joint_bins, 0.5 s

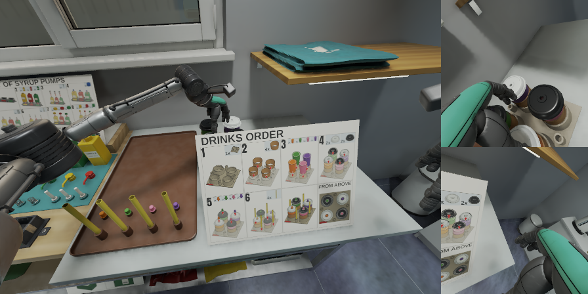R joints 76 77 -48 136 63 -101 76, 426 -284 235, 0 0 -100, 89 -46 0, 96, tips 15 -12 123, 21 106 124, 4 106 125, -13 107 122, -28 104 102. L joints 87 46 -71 91 63 -67 37, 632 171 170, 1 -7 -100, -99 16 -2, 81, tips 15 1 125, 24 -95 126, 6 -95 126, -10 -40 66, -21 -39 59. Torso joints 225. Base. Camera 151 25 485, 73 23 -64, 27 -96 -4

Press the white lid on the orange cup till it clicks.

128 128 128 128 128 128 128 255 128 128 128 128 128 128 128 128 128 128 128 128 128 128 128 116 155 137 142 145 141 111 241 128 128 128 128 128 128 128 128 128 128 128 128 128 128 128 128 128 128 128
